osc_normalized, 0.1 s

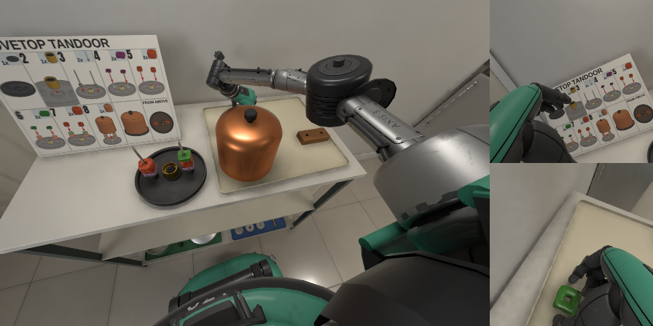R 692 -246 19, 35 -4 -94, -13 -99 0, 29, tips 15 16 124, 16 77 126, 6 44 74, -10 40 66, -22 39 60. L 395 271 365, 34 -25 -91, -94 0 -35, 96, tips 15 12 123, 21 -106 124, 4 -106 125, -13 -107 122, -28 -104 102. Base. Camera 147 -28 443, 53 -24 -81, -34 -94 6

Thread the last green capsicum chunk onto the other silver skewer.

[0.002, 0.000, 0.004, 0.000, 0.000, 0.000, 0.53, 0.001, 0.016, 0.000, 0.001, -0.015, 0.000, 0.000, 0.000, 0.000, 0.000, 0.000, 0.000, 0.000, 0.000, 0.000, 0.000, 0.000, 0.000, 0.000, 0.000, 0.000, -1.00, 0.000, 0.000, 0.000, 0.000, 0.000, 0.000, 0.000, 0.000, 0.000, 0.000, 0.000, 0.000, 0.000, 0.000, 0.000, 0.000, 0.000, 0.000]
